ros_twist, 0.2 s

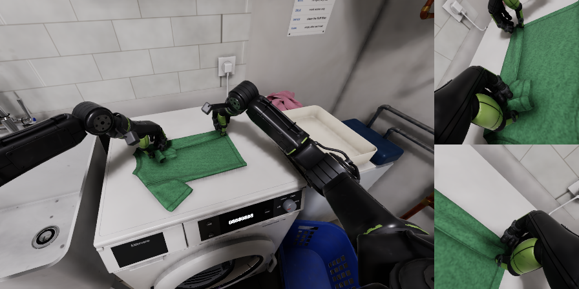R 639 -213 879, 5 1 -100, 99 11 5, 21, tips 15 28 125, 21 64 125, 4 64 125, -13 64 122, -28 66 109. L 588 24 886, 5 -6 -100, -58 81 -8, 22, tips 16 -28 125, 21 -64 125, 4 -64 125, -13 -64 122, -28 -66 109. Base. Head -18 42. Camera 103 -26 1314, 71 -23 -67, -31 -95 0

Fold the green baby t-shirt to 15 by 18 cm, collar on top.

right_twist: {linear: {x: -0.013, y: -0.001, z: 0.002}, angular: {x: 0.00, y: 0.00, z: 0.00}}
right_gripper: {position: 0.026}
right_thumb: {thumb_x: 0.001, thumb_y: -0.005, thumb_z: -0.002}
right_index: {index_x: 0.002, index_y: 0.006, index_z: 0.002}
right_middle: {middle_x: 0.000, middle_y: 0.010, middle_z: -0.002}
right_ring: {ring_x: 0.000, ring_y: 0.012, ring_z: 0.000}
right_little: {little_x: 0.000, little_y: 0.012, little_z: 0.000}
left_twist: {linear: {x: -0.006, y: 0.007, z: 0.004}, angular: {x: 0.00, y: 0.00, z: 0.00}}
left_gripper: {position: 0.027}
left_thumb: {thumb_x: 0.001, thumb_y: 0.007, thumb_z: -0.003}
left_index: {index_x: 0.000, index_y: -0.010, index_z: 0.000}
left_middle: {middle_x: 0.000, middle_y: -0.013, middle_z: -0.001}
left_ring: {ring_x: 0.000, ring_y: -0.015, ring_z: 0.000}
left_little: {little_x: 0.000, little_y: -0.013, little_z: 0.000}
cmd_vel: {linear: {x: 0.000, y: 0.000}, angular: {z: 0.00}}
head: {pan: 0.00, tilt: 0.00}
